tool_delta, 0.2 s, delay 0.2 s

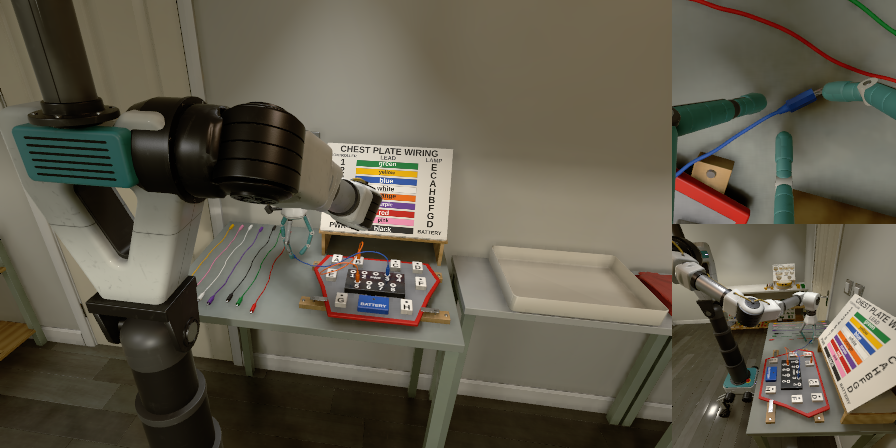R -132 670 1084, -3 100 3, 30 -2 95, 45, tips 0 -23 201, 37 21 200, -19 11 201. Base. Camera 1549, 1 46 89, 100 -2 0

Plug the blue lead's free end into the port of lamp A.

R496498514500500505488t500509499i500500500m509494499 B500500500
